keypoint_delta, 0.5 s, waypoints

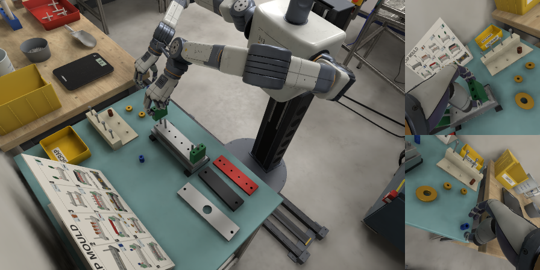R -203 806 902, -1 100 0, -82 0 -57, 40, tips 15 19 124, 24 74 126, 6 75 125, -10 40 66, -21 39 59. L -124 707 663, -1 100 0, 74 0 67, 51, tips 15 -13 124, 23 -78 125, 6 -78 125, -10 -43 56, -22 -42 51. Base. Camera 1709, 4 79 61, 100 -5 0

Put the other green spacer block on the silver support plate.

R500499500t500500500m500501500r500500500l501500500 L499530501491500490512501508t501481497i499509499m500509498r500500500l500500500 B501500500
